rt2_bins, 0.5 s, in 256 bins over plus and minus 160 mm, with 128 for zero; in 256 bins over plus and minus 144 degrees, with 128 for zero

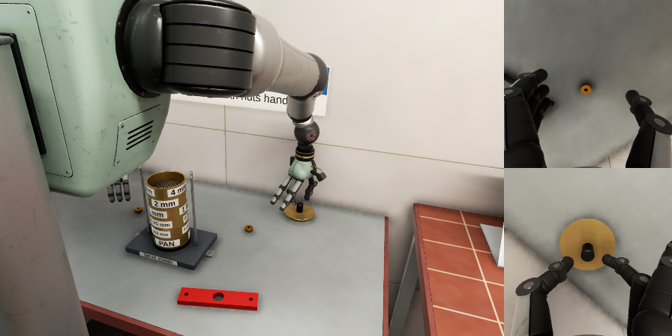R 663 -266 64, 0 0 -100, -83 56 1, 40, tips 0 -30 145, 23 102 130, 0 28 147, -23 101 130. L 460 285 104, -1 1 -100, 83 56 0, 109, tips 0 64 145, 23 -62 147, 0 -63 146, -23 -63 147. Base. Camera -329 -433 650, 85 29 -43, 33 -94 1

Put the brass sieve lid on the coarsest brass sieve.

0 129 127 107 128 128 128 200 128 133 128 128 128 128 128 122 128 128 128 128 128 128 128 128 128 128 35 128 128 128 128 128 128 128 128 128 128 128 128 128 128 128
